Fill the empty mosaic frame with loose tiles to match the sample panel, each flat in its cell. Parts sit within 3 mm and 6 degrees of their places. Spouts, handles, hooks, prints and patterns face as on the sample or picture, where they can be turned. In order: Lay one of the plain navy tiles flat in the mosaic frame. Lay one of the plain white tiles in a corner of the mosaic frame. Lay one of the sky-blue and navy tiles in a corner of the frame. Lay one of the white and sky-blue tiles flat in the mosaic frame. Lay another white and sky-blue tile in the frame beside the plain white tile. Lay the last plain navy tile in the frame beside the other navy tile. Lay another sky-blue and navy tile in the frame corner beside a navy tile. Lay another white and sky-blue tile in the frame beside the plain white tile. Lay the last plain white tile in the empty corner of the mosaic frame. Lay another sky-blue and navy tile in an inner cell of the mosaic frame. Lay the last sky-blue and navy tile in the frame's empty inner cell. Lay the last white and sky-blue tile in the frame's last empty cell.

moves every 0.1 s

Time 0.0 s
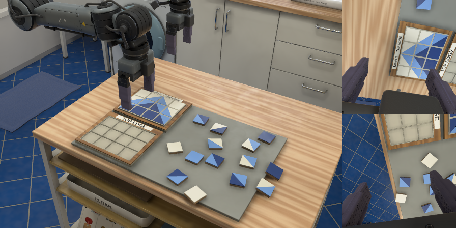C536 R477651473500600500553500585094e400606520 L507653555500600500447500415094e450610625

hold
B503500502
B509499506
B518498513
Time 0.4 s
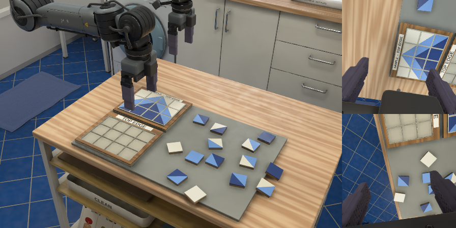C536 R480651473500600500552500585094e401606519 L509654555500600500448500415094e451610625

B528498519
B537498525
B545497531
B552497535
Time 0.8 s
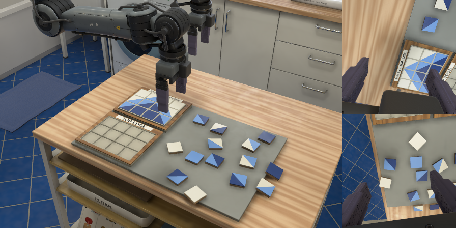C536 R504651470500600500545500589094e419606510 L526654555500600500455500411094e461610620

B557497539
B562497542
B565496545
B567496546
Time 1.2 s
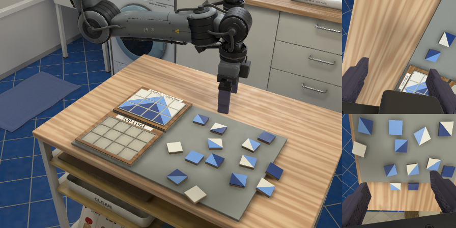C536 R543651470500600500533500595094e452606499 L554653557500600500468500405094e480610613

B568497547
B568497547
B566497545
B563497543
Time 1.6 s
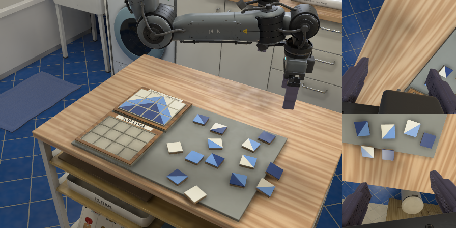C536 R584651475500600500519500598094e490606491 L582653563500600500481500402094e501610608

B558497540
B553497537
B546497532
B539498527
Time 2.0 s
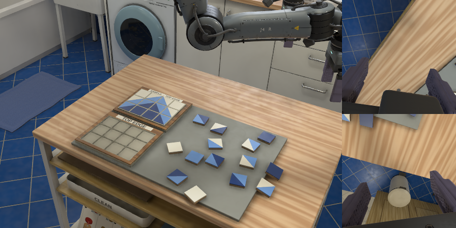C536 R614651483500600500508500600094e521606489 L603653570500600500492500400094e519610606

B531498521
B522498515
B512499509
B504500503
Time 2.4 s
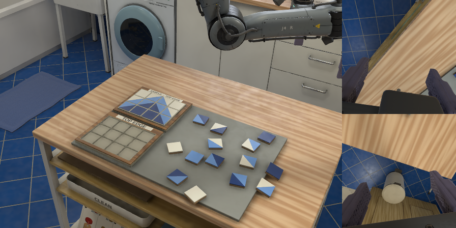C536 R625651487500600500504500600094e535606489 L611653574500600500496500400094e526610606

hold
hold
hold
hold
hold
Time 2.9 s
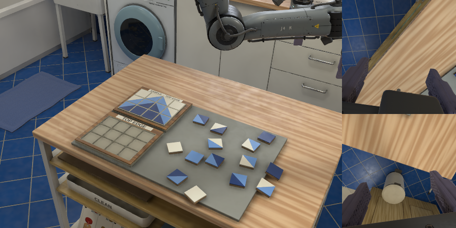C536 R624651487500600500504500600094e534606489 L610653574500600500496500400094e526610606

R499505499498497499500
R496514498495492498500
R491526498492485497500
R485537501491478497500
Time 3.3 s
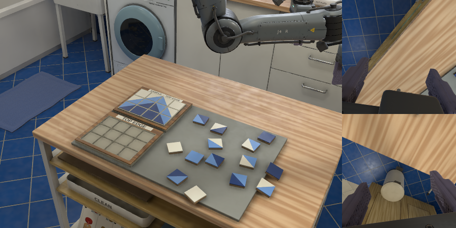C536 R624655487502600495496505600094e531607486 L610653574500600500496500400094e526610606

R475547507492473497500e473506479
R463554515496469498500e469505476
R449556521500467502500e467503476
R437555525503468505500e467501477
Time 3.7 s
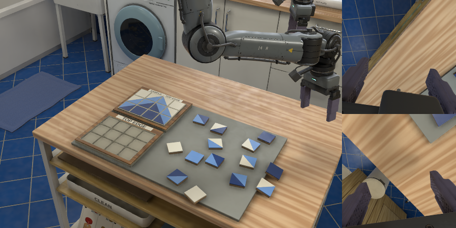C536 R607679492509599488449515585094e518609476 L610653573500600500496500400094e526610606

R432548524506472507500e470500479
R436537519507478508500e476499483
R452524513506485507500e484498489
R474512506504492504500
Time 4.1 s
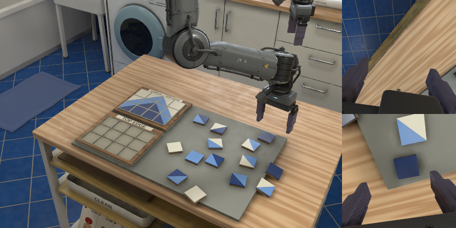C536 R583695500502600498424503565094e508609468 L610653574500600500496500400094e526610606

R492503502
hold
hold
hold
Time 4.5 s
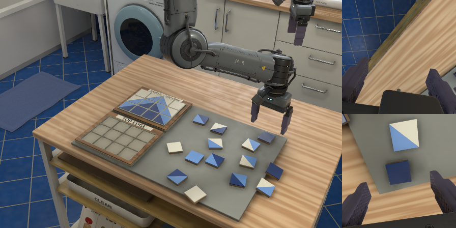C536 R578697502500600500421500561094e507609468 L610653574500600500496500400094e526610606

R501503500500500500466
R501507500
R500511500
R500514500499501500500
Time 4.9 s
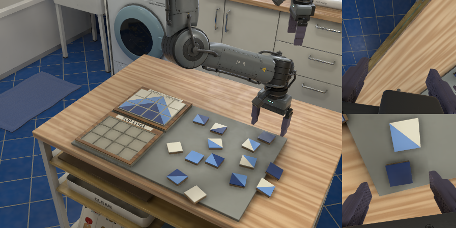C536 R579700502500600500421500561084e508608467 L610653574500600500496500400094e526610606

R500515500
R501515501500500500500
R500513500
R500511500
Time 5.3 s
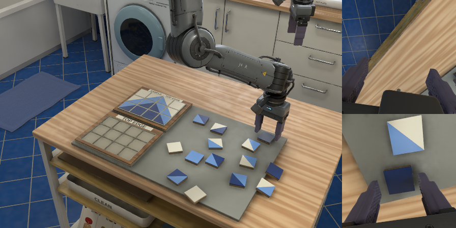C536 R579706502500600500421500562060e511608467 L610653574500600500496500400094e526610606

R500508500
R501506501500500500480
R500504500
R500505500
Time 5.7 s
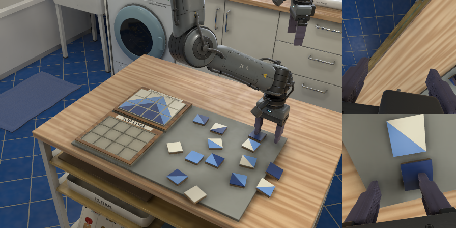C536 R579708502499600500421499562060e512608468 L610653573500600500496500400094e526609606

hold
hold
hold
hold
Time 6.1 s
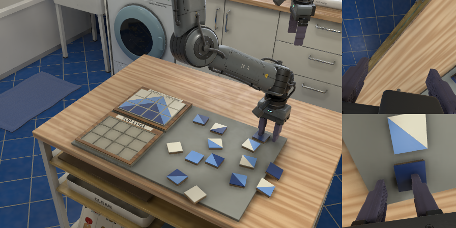C536 R580708502499600501421499562040e513608468 L611653573500600500496500400094e526610606

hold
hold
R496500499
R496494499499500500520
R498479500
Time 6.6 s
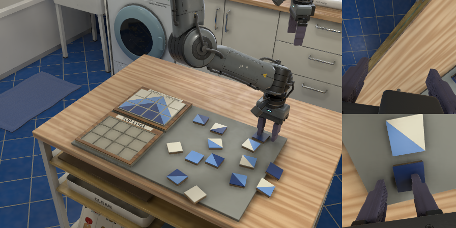C536 R579707502499600500421499562040e512608468 L610654574500600500496500400094e526610606

R501466500
R501466500
R500472500
R500484500
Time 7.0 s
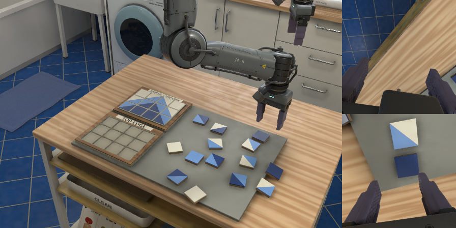C536 R579694502500600500421500562060e506609469 L610653574500600500496500400094e526610606

R500494500
hold
hold
hold
R499502500
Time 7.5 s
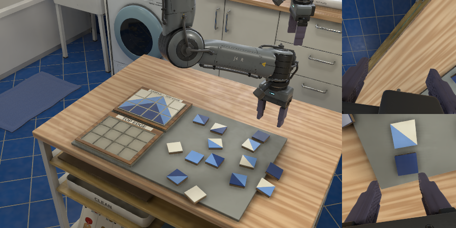C536 R579692502500600499421500562060e505609470 L610653574500600500496500400094e526610606

R498505500
R495512501500501500500
R493518502
R491520503
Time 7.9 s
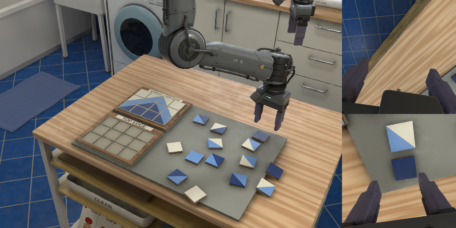C536 R577697502499600499422500563060e506609468 L610653574500600500496500400094e526610606

R492520502
R495514501500501499500
R498507501
hold
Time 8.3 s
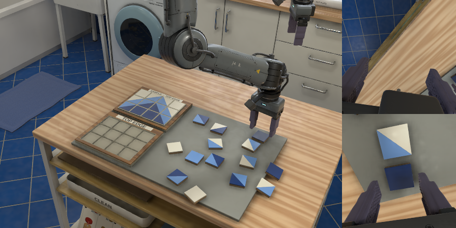C536 R574703503500600499422501563060e506608466 L610653574500600500496500400094e526610606

R499500500
hold
hold
R500504500
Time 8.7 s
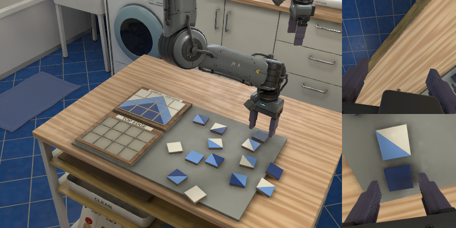C536 R574703503500600499422501563060e506608466 L610653574500600500496500400094e526610606

R501508500
R501511500
R500511500501500500500
R499509500
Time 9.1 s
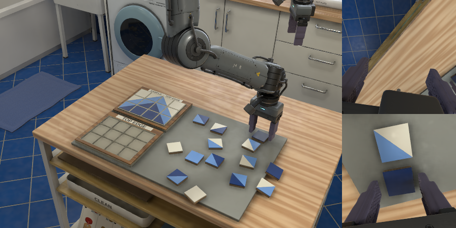C536 R574708503500600500422500563060e508608466 L610653574500600500496500400094e526610606

R500507500500500500480
hold
R500502500
hold
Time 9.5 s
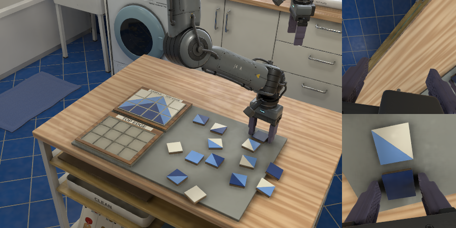C536 R574709503500600500422500563060e509608466 L610653574500600500496500400094e526610606

R500500500
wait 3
R500500500500500500495
hold
hold
R500497500
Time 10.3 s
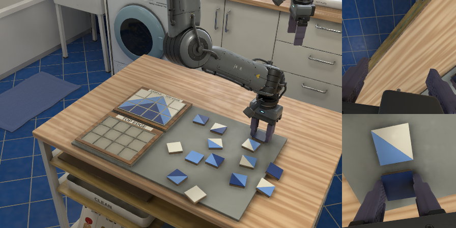C536 R574710503500600500422500563044e509608466 L610653574500600500496500400094e526610606

R500493500
R496487499
R489481498500499500500
R472480496
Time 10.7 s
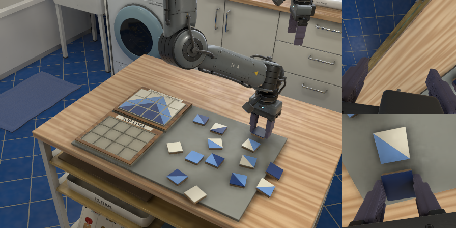C536 R572704503500600500422500563044e505608465 L610653574500600500496500400094e526610606

R454484494500499500500
R440491492500498501500
R434497492
R432500491500499500500
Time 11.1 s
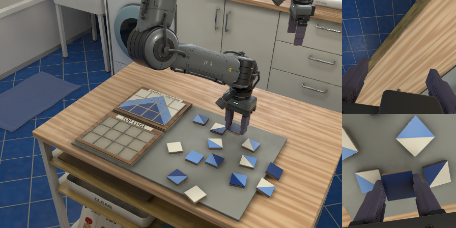C536 R548699500500600500421500561044e487602454 L610653574500600500496500400094e526610606

R431500491500498500500
R431500491500498500500
R431500492500498500500
R431500491500498500500
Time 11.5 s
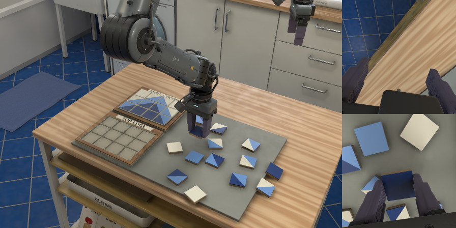C536 R518699496500600500419500559044e476589439 L610653574500600500496500400094e526610606

R432500491500498500500
R432501491500498500500
R432502491
R432504490500499500500
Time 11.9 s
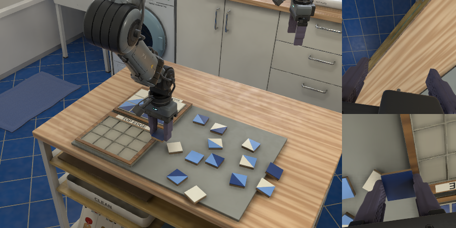C536 R491700493500600500418500557044e469579433 L610653574500600500496500400094e526610606

R433505490500498500500
R437506492
R445506494500499500500
R463504495500499500500
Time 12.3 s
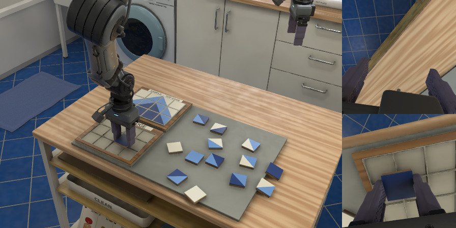C536 R462702489500600500416500555044e462576435 L610653574500600500496500400094e526610606

R481501497
R493501499
hold
hold
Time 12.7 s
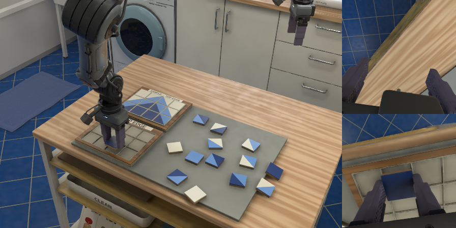C536 R454703488500600500416500554044e460576436 L610653574500600500496500400094e526610606

hold
R500502499
R500505499
R500507500
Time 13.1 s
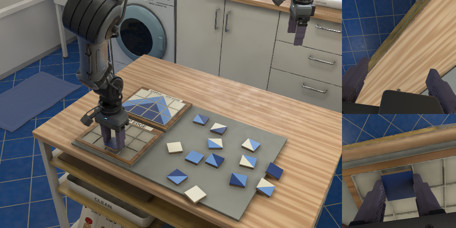C536 R454704488500600500416500554044e460576437 L610653574500600500496500400094e526610606

R500508500
R500507500
R501504500
R500502499
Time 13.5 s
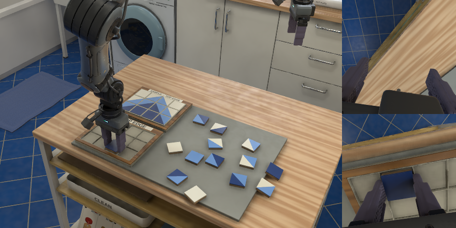C536 R455707488500600500416500554044e460578438 L610653574500600500496500400094e526610606

R500501499500499500510
hold
hold
hold
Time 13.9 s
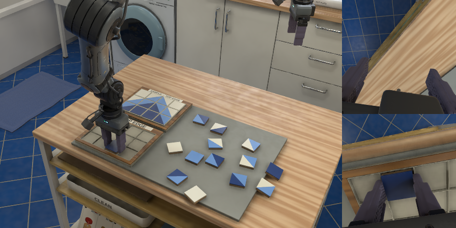C536 R455707488500600500416500554044e460578438 L610653574500600500496500400094e526610606

hold
hold
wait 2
R499499500
R500496500500500500506
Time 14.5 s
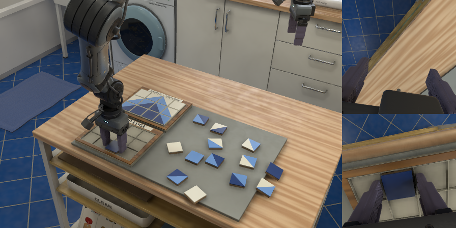C536 R454707488500600500416500554054e460578438 L610653574500600500496500400094e526610606

R503491498500499500500
R508488494500496500500
R519488485500489500500
R532490476500482500500
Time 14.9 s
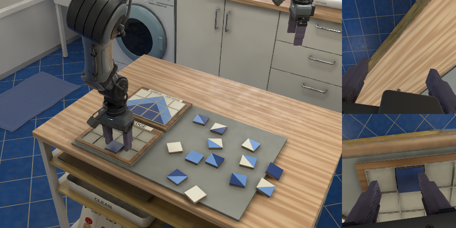C536 R458702485500600500412500547060e463575433 L610654574500600500496500400094e526610606

R542494468500477500500
R546498465500475500500
R547500463500474500500
R548501464500473500500
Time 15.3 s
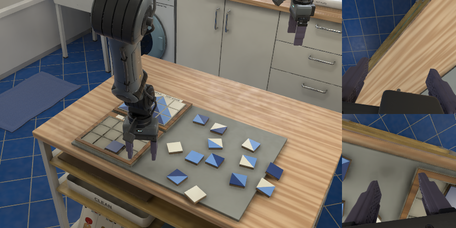C536 R480701467500600500400500506060e477569422 L610653574500600500496500400094e526610606

R548501463500473500500
R547501464501474500500
R547502464500474500500
R547504464500474500500
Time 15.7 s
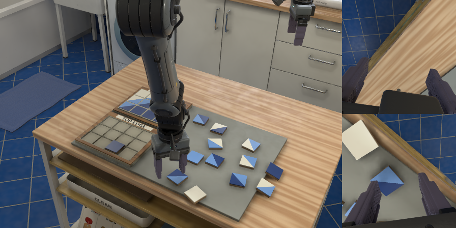C536 R501701451500600500406500466060e488565416 L610653574500600500496500400094e526610606

R544505467500475500500
R538504470500478500500
R525503480500486500500
R513502490500493500500
